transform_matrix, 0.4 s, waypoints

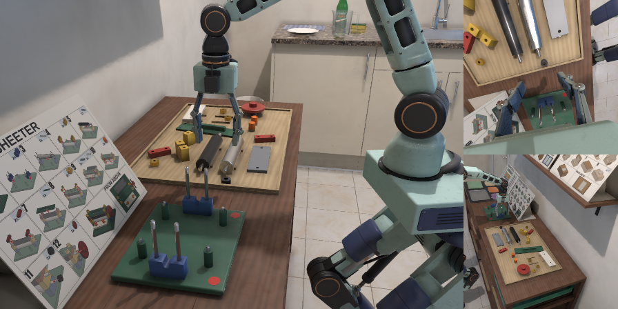R 500 -96 154, 1 0 -100, -96 28 -1, 82. Base. Camera 550 827 548, -8 -90 -44, -100 10 -1
matrix: -0.283 -0.959 0.007 0.500 -0.959 0.283 0.000 -0.096 -0.002 -0.007 -1.000 0.154; gripper: 0.082
base: 0.000 0.000 0.000

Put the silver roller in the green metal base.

matrix: -0.291 -0.957 -0.003 0.450 -0.957 0.291 0.000 -0.237 0.001 0.003 -1.000 0.127; gripper: 0.058
